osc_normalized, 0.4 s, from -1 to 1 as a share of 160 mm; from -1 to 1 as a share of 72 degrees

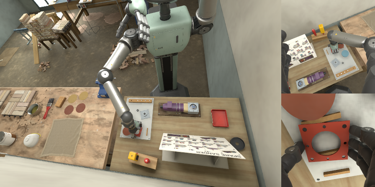R 607 -334 18, -2 0 -100, -94 34 2, 72, tips 0 -49 145, 23 41 147, 0 41 147, -23 42 147. L 388 -188 707, 69 -38 -61, -58 -80 -15, 126, tips 0 76 145, 23 -74 147, 0 -74 147, -23 -74 147. Base. Camera 901 -93 1087, -50 -15 -85, 5 98 -21

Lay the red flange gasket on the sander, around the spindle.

[0.001, -0.002, 0.030, 0.000, 0.000, 0.000, 0.09, 0.000, 0.000, 0.000, 0.000, 0.000, 0.000, 0.000, 0.000, 0.000, 0.000, 0.000, 0.000, 0.000, 0.000, 0.000, 0.000, 0.000, 0.000, -1.00, 0.000, 0.000, 0.000, 0.000, 0.000, 0.000, 0.000, 0.000, 0.000, 0.000, 0.000, 0.000, 0.000, 0.000, 0.000]
